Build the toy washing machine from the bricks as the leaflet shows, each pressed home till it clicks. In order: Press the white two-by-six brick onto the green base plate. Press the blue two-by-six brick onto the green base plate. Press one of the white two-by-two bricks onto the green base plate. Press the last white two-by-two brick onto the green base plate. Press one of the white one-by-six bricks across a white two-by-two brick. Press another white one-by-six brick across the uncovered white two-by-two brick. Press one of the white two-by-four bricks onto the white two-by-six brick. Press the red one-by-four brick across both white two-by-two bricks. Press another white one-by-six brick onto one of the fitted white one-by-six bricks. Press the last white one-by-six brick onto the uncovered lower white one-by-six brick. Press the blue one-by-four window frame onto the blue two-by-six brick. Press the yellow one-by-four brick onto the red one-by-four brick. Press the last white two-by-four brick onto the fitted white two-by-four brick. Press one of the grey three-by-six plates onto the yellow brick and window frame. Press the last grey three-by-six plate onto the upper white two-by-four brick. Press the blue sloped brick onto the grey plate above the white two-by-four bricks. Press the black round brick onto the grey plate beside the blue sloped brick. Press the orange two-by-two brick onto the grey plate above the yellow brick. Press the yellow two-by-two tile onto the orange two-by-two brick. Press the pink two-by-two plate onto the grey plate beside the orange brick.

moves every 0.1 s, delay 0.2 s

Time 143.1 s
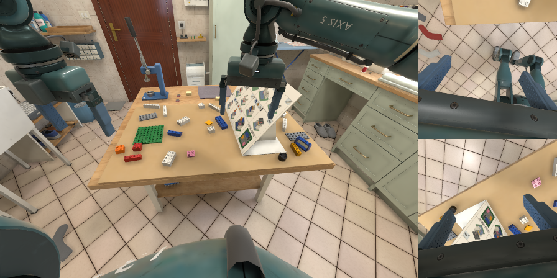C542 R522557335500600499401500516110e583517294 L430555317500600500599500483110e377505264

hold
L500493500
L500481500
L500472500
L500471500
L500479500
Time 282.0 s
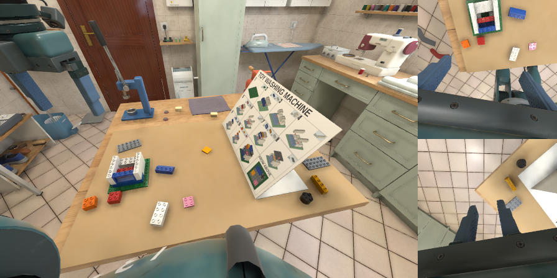C542 R607554303500600499405500531032e630521234 L430542317500600500599500483110e380500262

R486551520500489500500e498504517
R486551520500488500500e496502521
R486551520500488500500e496505522
R487551519501489500500e494505525
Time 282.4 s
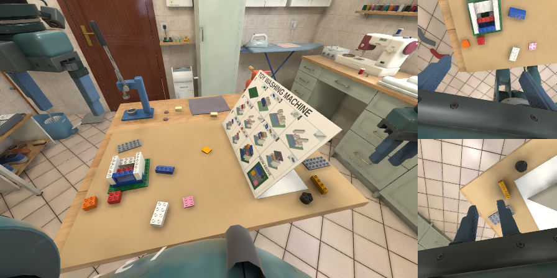C542 R602576311500600500401500514032e630524240 L430542317500600500599500483110e380500263

R487551519501489500500e493507526
R487549518501489500500
R489543515500490500500
R493533511500493500500
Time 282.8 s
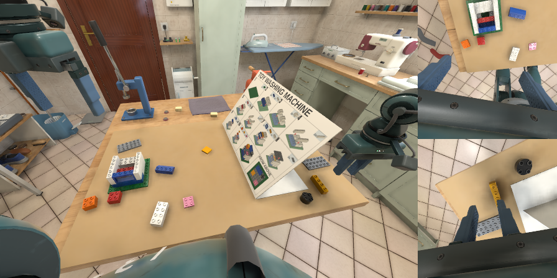C542 R596598319500600500400500497032e628526251 L430542317500600500599500483110e380500263

R497518506501496500500
hold
hold
hold
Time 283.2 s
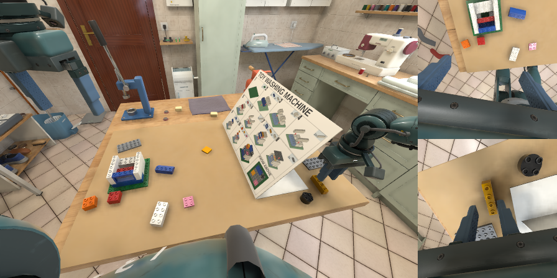C542 R593609323500600500401500488032e625530258 L430542317500600500599500483110e380500262

R500500500
hold
R498503500
R496507500499500500500
R496512499
R499515500
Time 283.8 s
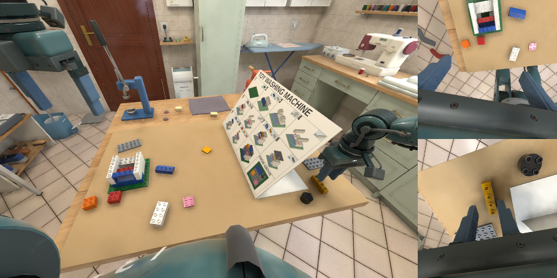C542 R593609323500600501401500488032e625530258 L430542317500600500599500483110e380500263

R500516500
R500514500
R499510500
R500506500
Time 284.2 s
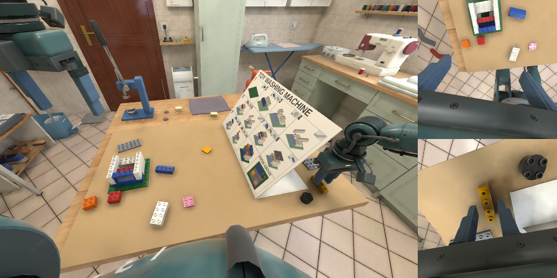C542 R592615323500600500401500488032e624532261 L430542317500600500599500483110e380500263

R500503500
hold
hold
R500500500500500501469
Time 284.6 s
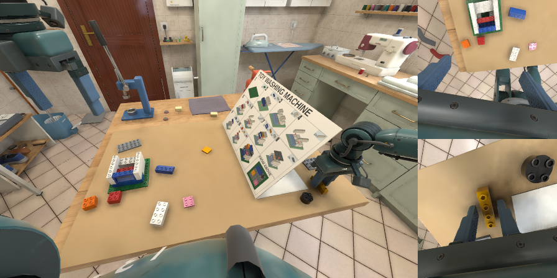C542 R592618323500600500401500488032e624533261 L430542317500600500599500483110e380500263

hold
hold
hold
hold
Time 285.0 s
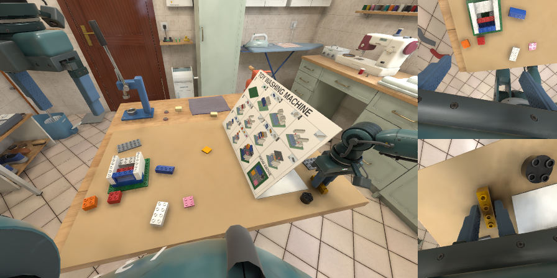C542 R592619323499600500401499488020e624533261 L430542317500600500599500483110e380500263

hold
R501498500
R504488501
R510478502
R526477502
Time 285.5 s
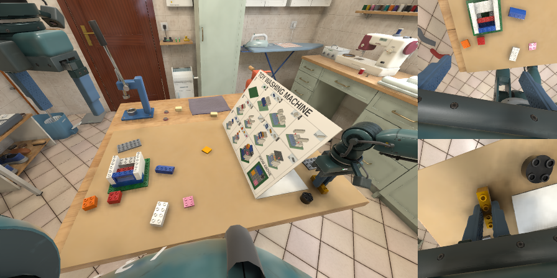C542 R592618323499600500401499488015e624533261 L430542317500600500599500483110e380500263

R536481500
R518476489
R490469476
R472466469500500499500
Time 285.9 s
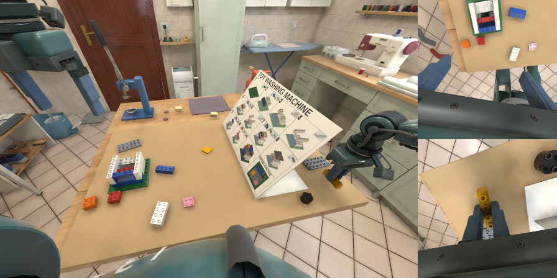C542 R602610323499600500401499488015e627532255 L430542317500600500599500483110e380500263

R467468469
R465470471e502489488
R464470471499501500500
R463470470499504500500
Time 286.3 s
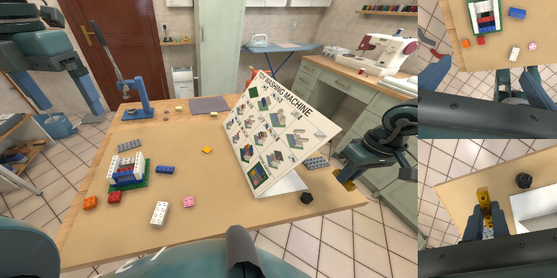C542 R594596312500600500401500488015e630529246 L430542317500600500599500483110e380500263

R464472471500508501500
R465473473500513501500
R465474476499517501500
R462477481499519501500e490478513
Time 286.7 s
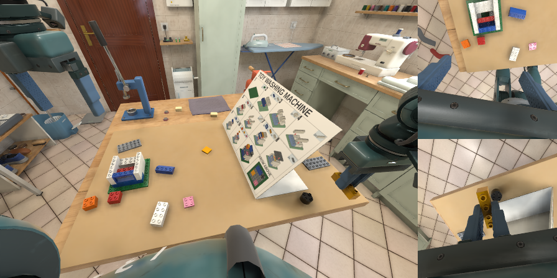C542 R579584300500600500400500494015e630525243 L430542317500600500599500483110e380500263

R458481487499519501500e485473521
R455487497500519500500e478471531
R454494508500519500500e472473539
R456502518500519501500e468478541
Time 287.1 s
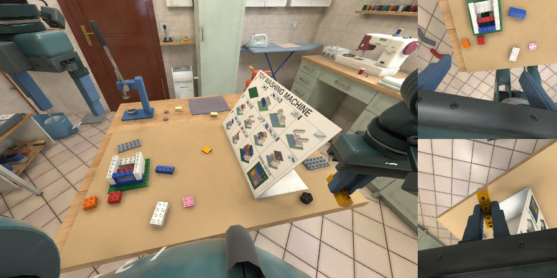C542 R563574292500600500402500520015e626516249 L430542317500600500599500483110e380500263

R459507525500519502500e466484540
R463512529500519501500e466490539
R466514532500519501500e465494537
R467515533500519501500e465498534
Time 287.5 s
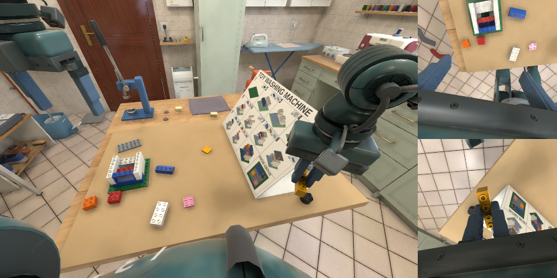C542 R545574298500600500411500546015e612506265 L430542317500600500599500483110e380500263

R467515534501519501500e464501531
R467516534501519500500e463504529
R468516534500519500500e462506527
R470516535500519501500
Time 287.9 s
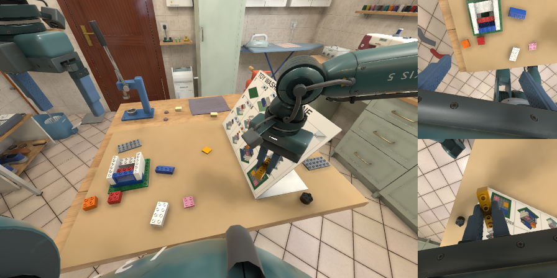C542 R531580311500600500427500569015e597505280 L430542317500600500599500483110e380500263

R475516537501519501500
R490516539501519500500
R506515539500519500500
R520510529500516500500
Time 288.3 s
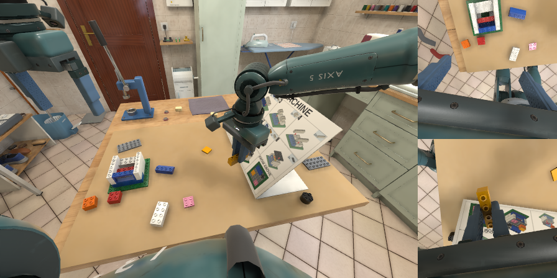C542 R518586325500600500449500586015e582509290 L430542317500600500599500483110e380500263

R526505517501513500500
R518501507501508500500
R507500502
hold
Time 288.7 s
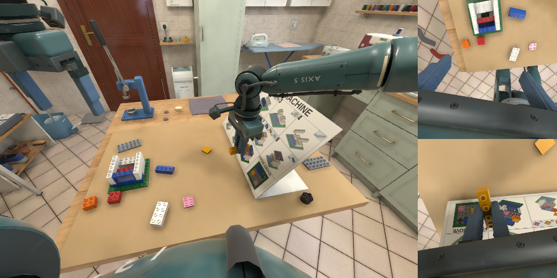C542 R524590337500600500471500596015e581513293 L430542317500600500599500483110e380500262

hold
hold
B499504504
B498509511
B496516520
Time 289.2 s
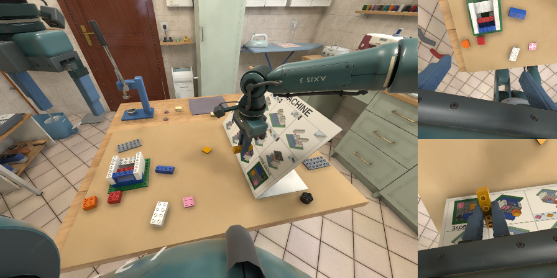C542 R526590338500600500473500596015e582513292 L430542317500600500599500483110e380500263

B494522528
B493527534
R499500500 B492531538
B491533542
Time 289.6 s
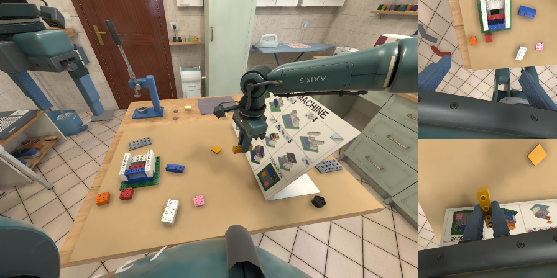C542 R526591338500600500473500596015e582513292 L430542317500600500599500483110e380500262

B490535544
B490535544
B490534543
B491532540
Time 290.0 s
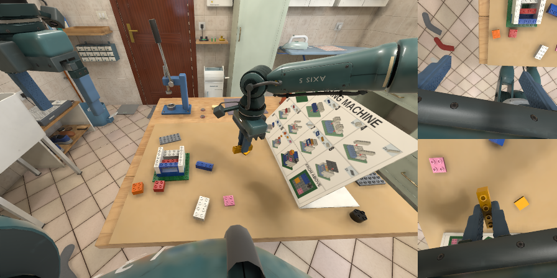C542 R526591338500600500473500596015e582513292 L430542317500600500599500483110e380500262

B492528535
B494523529
B495518523
B497512515
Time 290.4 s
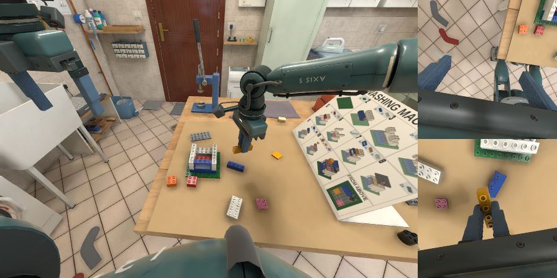C542 R526591338500600500473500596015e582513293 L430542317500600500599500483110e380500263

hold
hold
hold
hold
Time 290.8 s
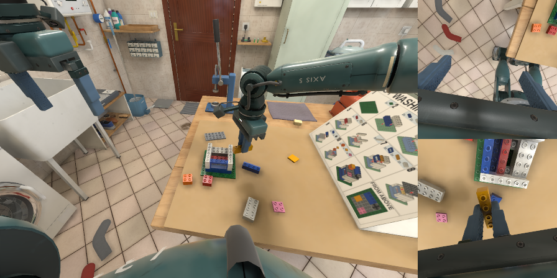C542 R526590338501600500473500596015e582513293 L430542317500600500599500483110e381500263

hold
hold
hold
R491502503500504500500
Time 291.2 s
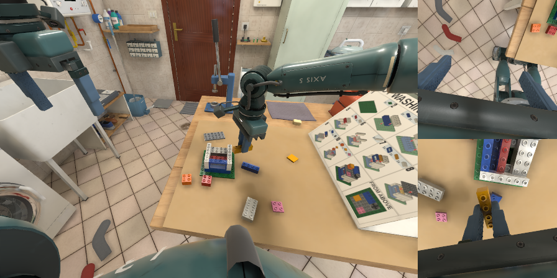C542 R526591338500600500473500596015e582513292 L430542317500600500599500483110e380500263

R482504507500509500500
R475506510500513500500
R473507511500515500500
R472510510499515500500
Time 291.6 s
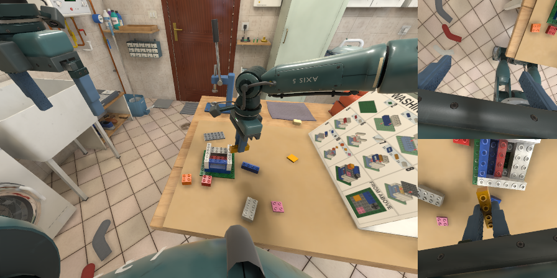C542 R522591339500600500479500598015e578514294 L430542317500600500599500483110e380500263

R474513510499515500500
R479516508500513500500
R486516506501511500500
R493510503
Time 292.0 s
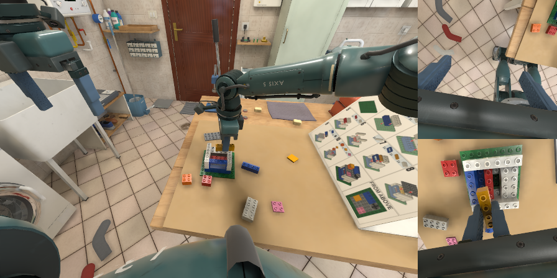C542 R511595343501600499501501600015e566518298 L430542317500600500599500483110e380500263

R498503501500502501500
R500500500
hold
R500501500
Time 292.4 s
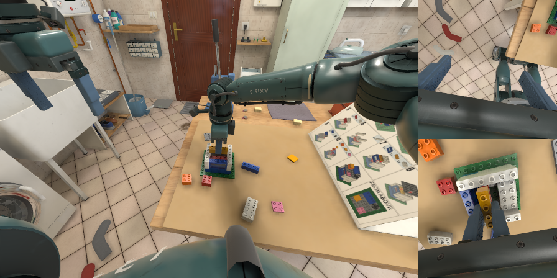C542 R507600345500600499511501599015e562521300 L430542317500600500599500483110e380500263

R501504499
R502507499
R502507499
R501504500
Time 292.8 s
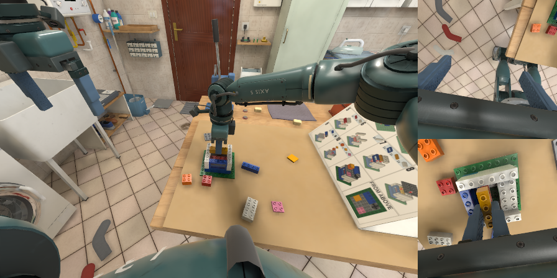C542 R507601345500600499511501599015e562521300 L430542317500600500599500483110e380500263

R500503500
R500504500
hold
hold
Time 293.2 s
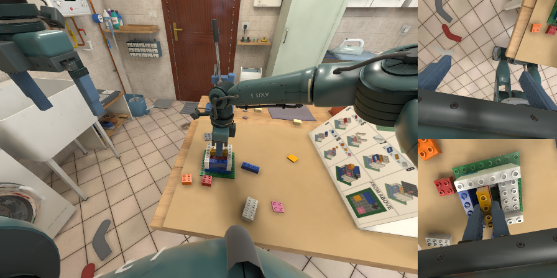C542 R507603345500600499511501599015e562522300 L430542317500600500599500483110e380500263

hold
R500504501
R500508501
R500508500
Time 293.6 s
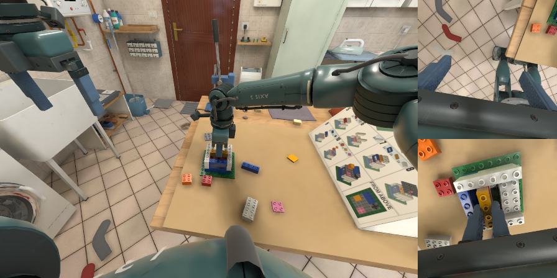C542 R507604345500600499511501599015e562523300 L430542317500600500599500483110e380500263

R500505500
R500503500
R500503500
R500505500
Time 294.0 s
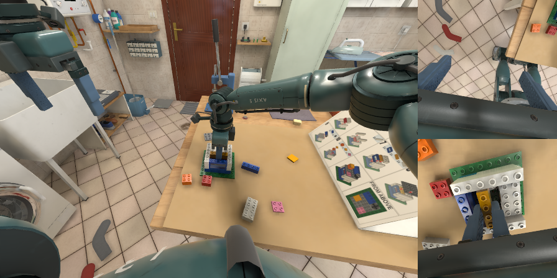C542 R507606345500600499511501599015e562524301 L430542317500600500599500483110e380500263

R500508500
R500512500
R500514500
R500514500
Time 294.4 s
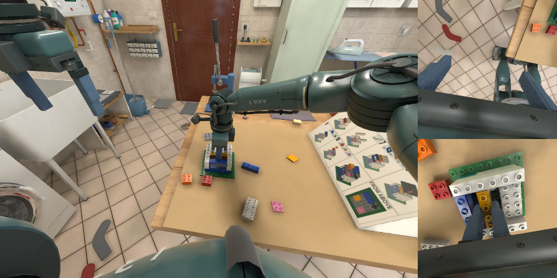C542 R507608345500600499511501599015e562525301 L430542317500600500599500483110e380500263

hold
hold
R500507500
R500501500499500500510e499497499
R500500500499500500508
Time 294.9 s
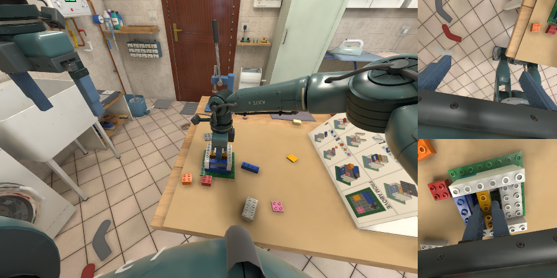C541 R507608345500600500511500599015e562526301 L430542317500600500599500483110e380500263

hold
R500498499
R500497500
R500488500
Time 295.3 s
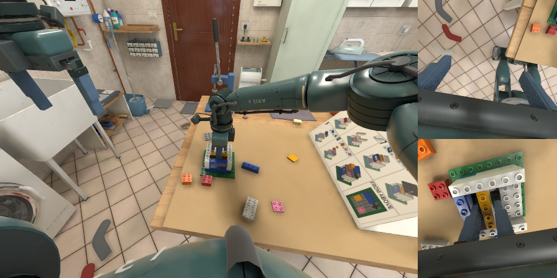C542 R507607345500600499511501599023e561525301 L430542317500600500599500483110e380500263

R501478498500499501525
R505478490500492500500
R510486481500483500500
R514496470501475500500
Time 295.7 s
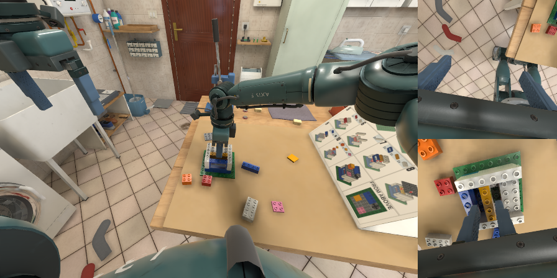C542 R508601344499600499509501600030e563522300 L430542317500600500599500483110e380500263

R518501464501471500500
R520505460500468500500
R520509459500467500500e528493489
R520511459500467500500
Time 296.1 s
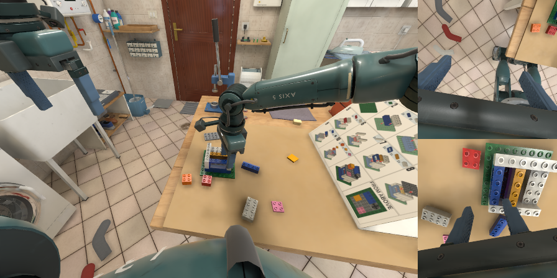C542 R514600331500600500472500596048e573517297 L430542317500600500599500483110e380500263

R520511459500468499500
R519512460500468499500
R518512462500470500500
R515512469500474500500
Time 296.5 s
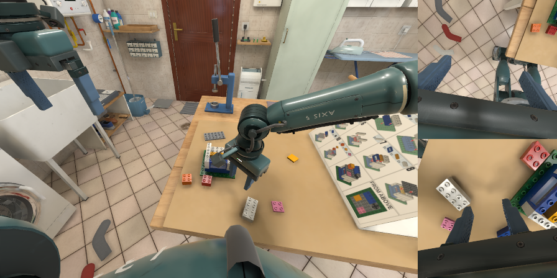C542 R523604314500600500431500572048e585515292 L430542317500600500599500483110e380500263

R511511477500480500500
R505507488499489500500
R502503496
hold
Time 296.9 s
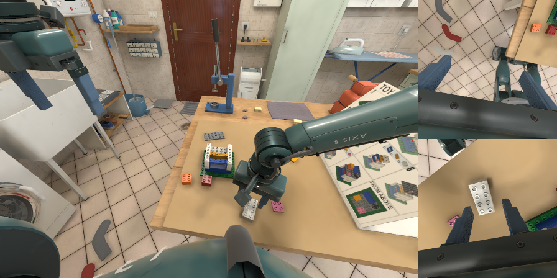C542 R528609302500600500410499544048e593516289 L430542317500600500599500483110e380500263

hold
R502505499
R503511498e498502502
R503515498
